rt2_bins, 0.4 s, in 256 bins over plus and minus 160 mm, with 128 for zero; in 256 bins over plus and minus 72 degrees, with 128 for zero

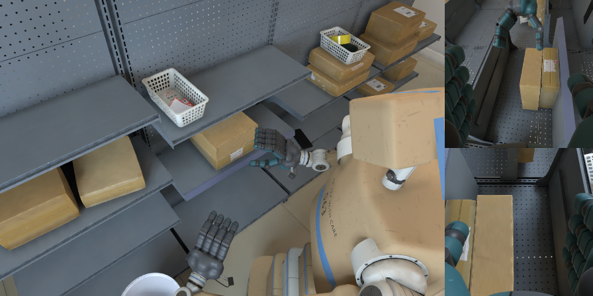R 297 -435 180, 100 0 4, -4 0 100, 140, tips 0 -85 180, 43 81 184, 14 81 184, -14 81 184, -43 81 184. L 391 -89 118, -34 -92 17, -6 -16 -99, 137, tips 0 83 180, 43 -80 184, 14 -80 184, -14 -80 184, -43 -80 184. Camera 345 425 1174, 8 -65 -76, -99 -14 2

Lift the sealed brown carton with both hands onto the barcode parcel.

1 128 128 128 128 128 128 26 128 128 128 128 128 128 128 128 128 128 128 128 128 128 128 128 128 128 128 128 128 30 128 128 128 128 128 128 128 128 128 128 128 128 128 128 128
